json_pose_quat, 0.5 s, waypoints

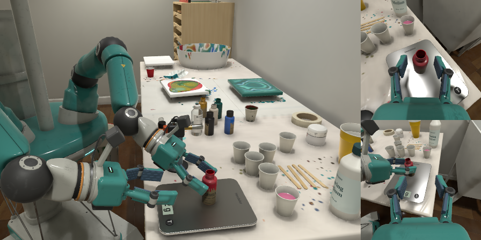R 751 -126 138, 47 82 -34, 87 -50 0, 64. L 765 11 79, 84 22 -50, 25 -97 0, 60. Camera 1044 -456 473, -55 73 -41, 80 60 -1
{"right": {"position": [0.751, -0.126, 0.138], "rotation": [0.289, -0.709, -0.409, -0.496], "gripper": 0.064}, "left": {"position": [0.765, 0.011, 0.079], "rotation": [0.064, -0.859, -0.109, -0.496], "gripper": 0.060}}

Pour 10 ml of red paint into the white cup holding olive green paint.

{"left": {"position": [0.731, 0.035, 0.172], "rotation": [0.071, -0.858, -0.113, -0.496], "gripper": 0.071}}
